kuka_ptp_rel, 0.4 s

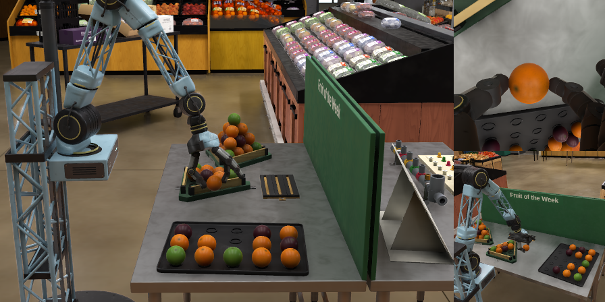R joints 18 15 4 136 -31 14 18, 550 -162 101, 25 -18 -95, 96 -4 26, 51, tips 0 -39 176, 30 94 176, 0 36 178, -30 100 174. Torso joints 486. Base. Camera 487 -2325 845, 5 96 -28, 100 -5 -1

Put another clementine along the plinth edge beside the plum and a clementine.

PTP_REL {A1 -14.09, A2 -1.40, A3 -6.42, A4 3.37, A5 -19.07, A6 0.72, A7 32.37}
GRIP(36.3)
